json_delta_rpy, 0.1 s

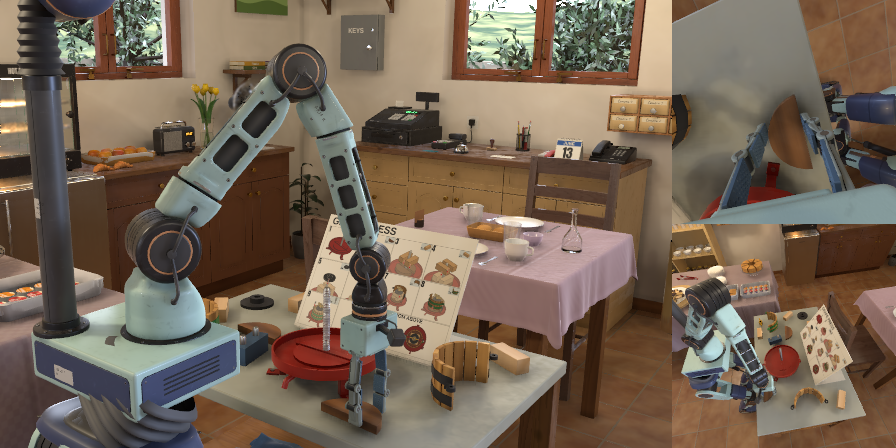R 303 -230 32, 0 0 -100, -100 9 0, 57. Base. Camera -727 -914 674, 78 58 -23, 60 -80 1

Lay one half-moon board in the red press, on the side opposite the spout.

{"arm": {"position": {"x": 0.9, "y": 1.8, "z": 13.8}, "grip": 0.33}}
